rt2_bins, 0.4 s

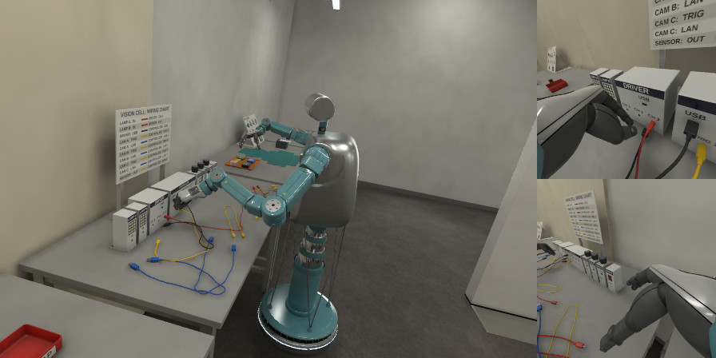R 517 -401 232, -23 63 -74, 94 35 0, 96, tips 15 -12 123, 21 106 124, 4 106 125. L 587 411 105, 46 -22 -86, -52 -85 -7, 0, tips 15 -38 124, 16 -56 125, 6 -43 74. Base. Camera 22 1563 694, 16 -94 -31, -97 -22 14

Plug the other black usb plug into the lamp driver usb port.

0 128 128 128 128 128 128 0 128 128 128 128 128 128 128 128 128 117 123 126 136 137 74 255 128 128 128 128 128 128 128 128 128 128 128 128
